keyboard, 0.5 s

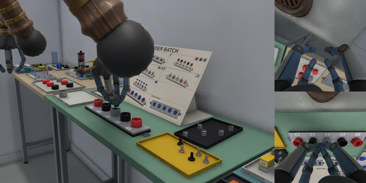R -78 282 929, 14 99 10, 15 -12 98, 0, tips 0 -9 178, 10 0 179, 0 11 178, -10 0 179. L -667 247 1358, 0 100 0, -93 0 -36, 47, tips 0 33 179, 33 0 179, 0 -34 179, -34 0 179. Base. Camera 371, 0 26 97, 100 -1 0

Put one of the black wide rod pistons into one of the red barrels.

R> a61 f1 w99 i2 l3 x1
